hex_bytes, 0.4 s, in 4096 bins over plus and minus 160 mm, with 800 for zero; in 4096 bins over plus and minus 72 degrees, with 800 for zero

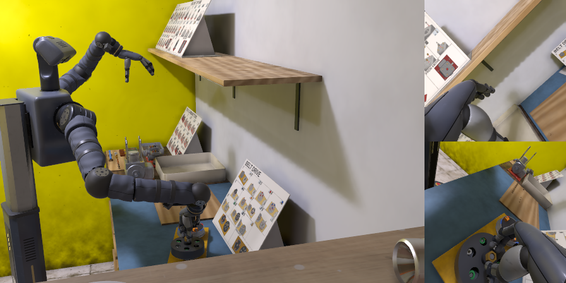R -97 729 1453, 0 100 0, -34 0 94, 24, tips 15 27 125, 23 67 125, 6 66 125, -9 39 64, -22 39 58. L -332 235 2052, 23 97 10, -96 24 -12, 96, tips 15 12 123, 21 -106 124, 4 -106 125, -13 -107 122, -28 -104 102. Camera 1609, 0 26 97, 100 1 0

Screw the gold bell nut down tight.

8077FA7F77FE7FF791DFE8028577E68017E07FC8007D77F47F38047FA80C7FF7F9800800800800800800000800800800800800800800800800800800800800800800
